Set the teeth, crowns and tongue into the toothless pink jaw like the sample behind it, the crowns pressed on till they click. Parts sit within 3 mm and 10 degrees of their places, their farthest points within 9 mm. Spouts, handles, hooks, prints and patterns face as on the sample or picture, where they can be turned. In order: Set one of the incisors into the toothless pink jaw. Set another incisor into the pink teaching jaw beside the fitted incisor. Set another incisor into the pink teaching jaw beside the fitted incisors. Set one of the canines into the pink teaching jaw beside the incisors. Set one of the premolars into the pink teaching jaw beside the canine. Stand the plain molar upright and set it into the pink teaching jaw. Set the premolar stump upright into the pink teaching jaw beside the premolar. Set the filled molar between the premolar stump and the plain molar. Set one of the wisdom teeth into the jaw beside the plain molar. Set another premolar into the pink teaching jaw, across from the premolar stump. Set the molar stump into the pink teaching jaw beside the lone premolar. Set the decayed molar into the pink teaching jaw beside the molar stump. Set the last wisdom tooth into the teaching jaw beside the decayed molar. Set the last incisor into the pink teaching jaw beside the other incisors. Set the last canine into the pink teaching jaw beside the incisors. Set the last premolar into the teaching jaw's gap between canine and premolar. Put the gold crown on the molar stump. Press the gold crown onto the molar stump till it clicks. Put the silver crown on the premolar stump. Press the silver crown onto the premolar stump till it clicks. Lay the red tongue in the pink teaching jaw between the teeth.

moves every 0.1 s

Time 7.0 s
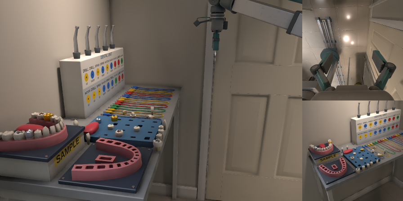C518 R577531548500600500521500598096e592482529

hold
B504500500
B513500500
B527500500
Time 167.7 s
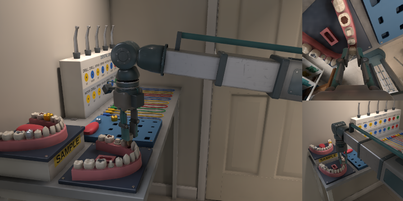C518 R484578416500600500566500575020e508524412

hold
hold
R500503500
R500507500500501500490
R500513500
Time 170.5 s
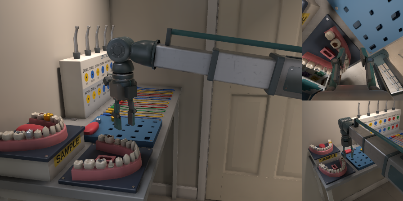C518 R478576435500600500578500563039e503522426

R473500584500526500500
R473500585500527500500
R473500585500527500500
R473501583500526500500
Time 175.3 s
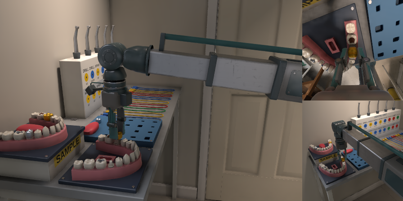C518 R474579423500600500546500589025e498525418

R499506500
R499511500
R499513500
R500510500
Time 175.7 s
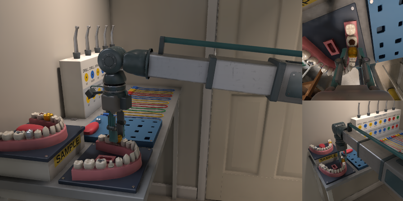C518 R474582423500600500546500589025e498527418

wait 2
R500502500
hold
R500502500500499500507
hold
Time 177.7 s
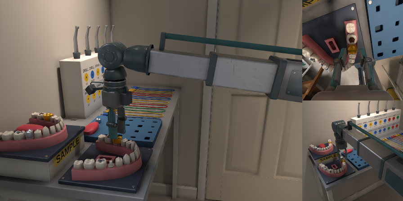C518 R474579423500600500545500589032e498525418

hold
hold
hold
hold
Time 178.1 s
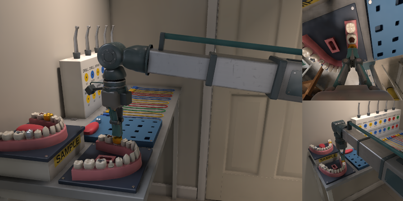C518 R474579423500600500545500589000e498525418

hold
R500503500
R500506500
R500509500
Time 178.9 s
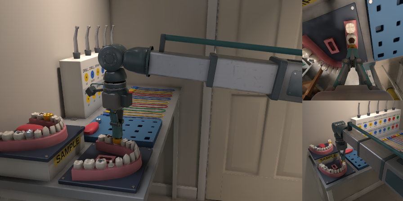C518 R474580423500600500545500589000e498526418

R499515500
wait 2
R499509500
R499503500
R499495500
R498488504500498500528
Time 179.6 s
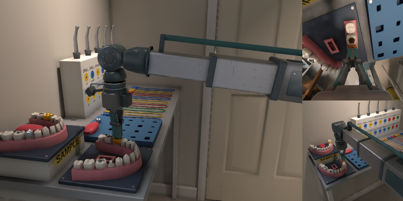C518 R474580423500600500545500589000e498526418

R491486522500488501500
R484488543500475502500
R477495559500460504500
R474500564501450506500
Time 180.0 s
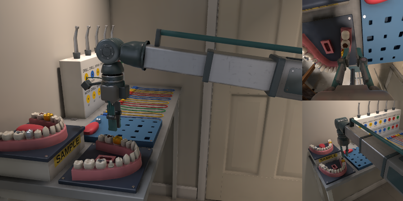C518 R470576433499600500526501597022e495523427

R475501564500443510500
R475501562498440513500
R475501562495439517500
R475500561491439519500
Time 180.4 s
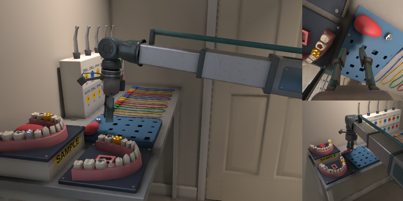C518 R462577452488599494464502593034e492523447

R475500561486440521500
R475501559481442520500
R476505554481451516500
R478510545484463512500
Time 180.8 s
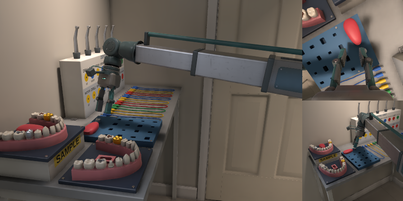C518 R455577471480592466416502554034e488527478

R483514529489477507500
R489515514494488504500
R494512503
R498507500499498501500
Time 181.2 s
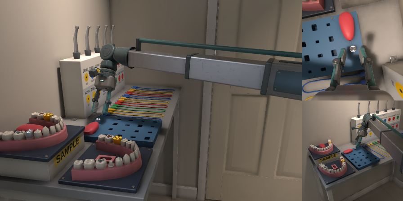C518 R451581478482587453407500536034e482533492

hold
hold
hold
R499503498
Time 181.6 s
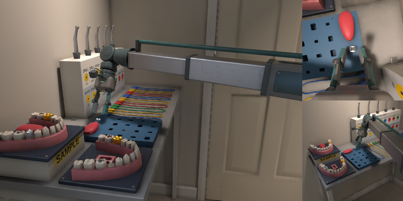C518 R450582478482586453406500535034e482534492

R498506497
R498511494
R497513493
R498513493
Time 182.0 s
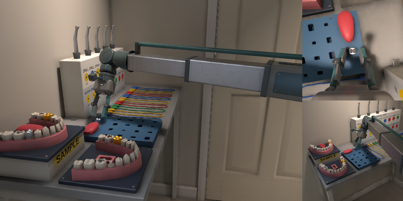C518 R450585477482586453406500535034e481536491

R498510495
R499506497
hold
R500501499500501500500
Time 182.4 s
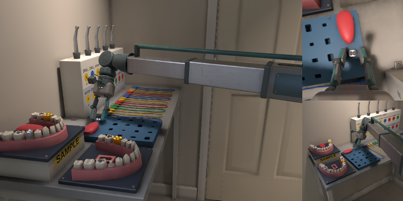C518 R449587476482586453406500535034e481538490

R500500500500501500485
hold
hold
hold
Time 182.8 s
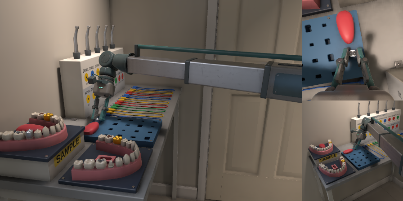C518 R449587476482586453407500536020e481538490

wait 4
R501494502
R503487504
R508476501500502500500
R513469492500504500500
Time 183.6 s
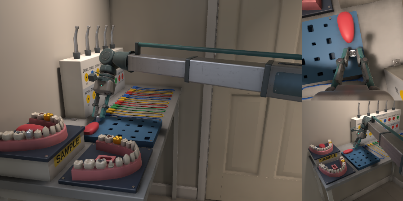C518 R450584476482586453407500536020e482536490

R518469471500511500500
R521473450500517500500
R523483432500524500500
R523490423500529500500
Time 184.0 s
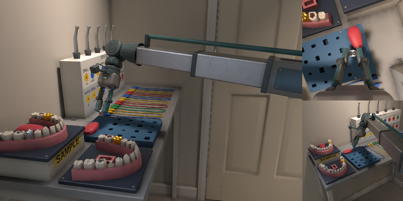C518 R456575464475587457413500550020e492528477

R522495419500532500500
R522497418500533500500
R521498417500533500500
R521498418499533500500
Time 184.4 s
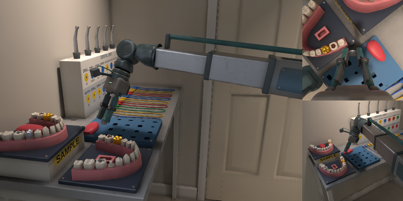C518 R462574438462587468436500577020e507527447

R522498418499533500500
R522498418499533501500
R522498418500531501500
R521499421500527501500
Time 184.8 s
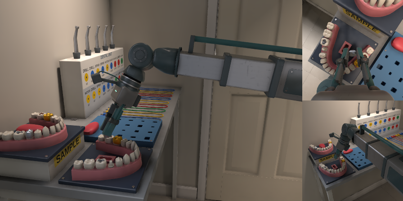C518 R468573412453587484467500594020e519527417

R518502431499520500500
R515507444499513500500
R510512464
R506515480
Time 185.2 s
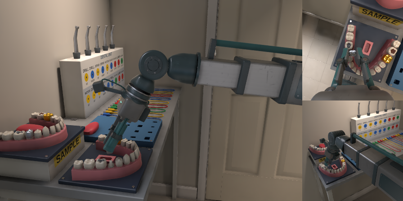C518 R473575393450586492485500599020e526528396

R502512493
hold
R500503500
hold
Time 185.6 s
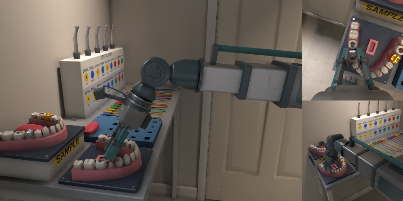C518 R474578391450586492485500599020e527531394

hold
hold
R500503500
R500507500
R500511500
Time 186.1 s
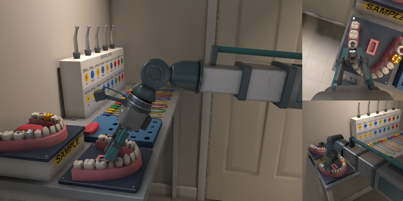C518 R474579391450586492485500599020e527532394

R500513500
R500510500500501501500
hold
hold
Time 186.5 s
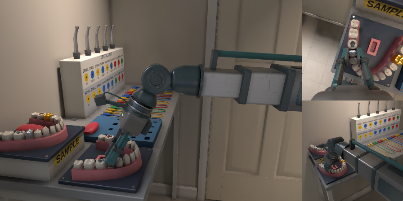C518 R474581391449586493486500599020e527534394

hold
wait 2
R500501500500500499507
hold
hold
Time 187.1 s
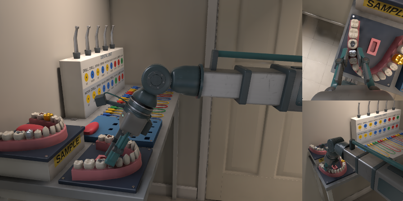C518 R474582391450586493486500599027e527534394

hold
R500499500
R500496500500500499500
R500492500501500497500
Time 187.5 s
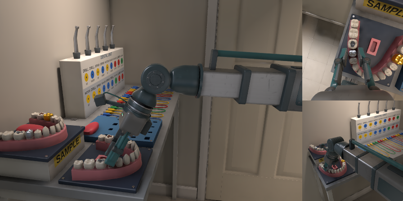C518 R474581391450587493486500599028e527534394

R500491500502500488500
R500492500504500479500
R499495500504500472500
R499497500505500469500
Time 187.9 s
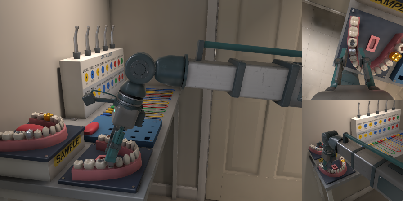C518 R474579391470595496486500599027e518529393

R498498499505500469500
R498498499505500472500
R498499499503500480500
R499499500502500488472
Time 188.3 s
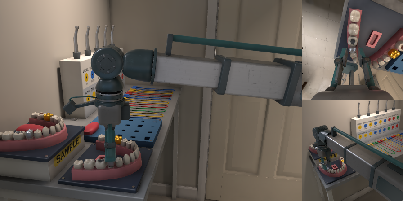C518 R473578391497600500486500599028e500525391

hold
hold
hold
hold
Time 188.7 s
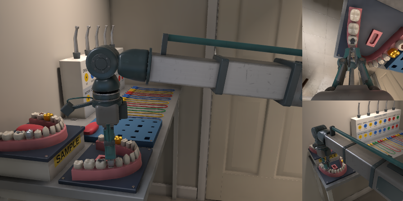C518 R473578391500600500486500599003e498525390

hold
R500501500
R500503500
R500506500
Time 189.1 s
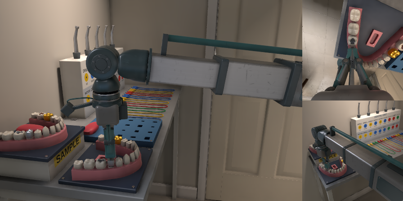C518 R473579391500600500486500599000e498525390

R500510500
R500512500
R500513500
R499516500
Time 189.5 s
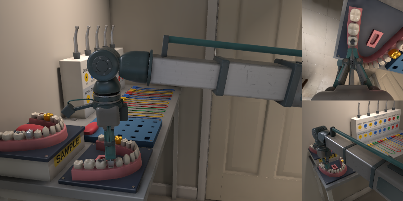C518 R473580391500600500486500599000e498526390

hold
hold
hold
R499508500
R499501500
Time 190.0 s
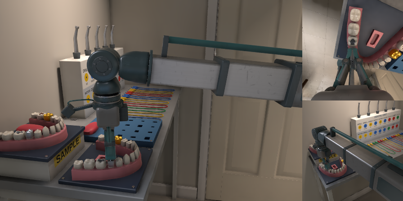C518 R473580391500600500486500599000e498526390

R499493500
R498487505500498500540
R488485529500488500540
R476489557500476500540
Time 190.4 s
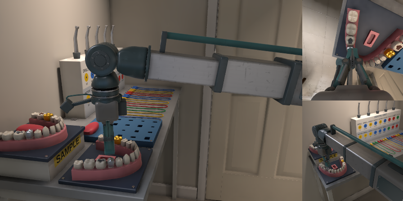C518 R472576395500600500480500598002e497523392

R466496578500464500540
R462499584500455500540
R463500584500450500540
R464500583500448500500
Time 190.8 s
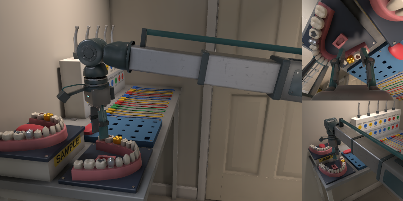C518 R461576421500600500438500578044e486522414

R464500583500448500500
R465501582500449500500
R467506576500455501500
R471513567500464501500
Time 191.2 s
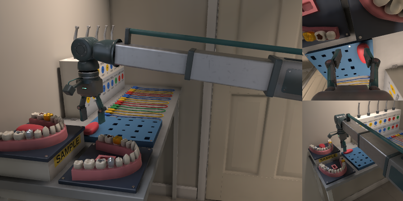C518 R450577446500600499407500536058e475522437

R480518547501477501500
R488519528501487500500
R495515513
hold
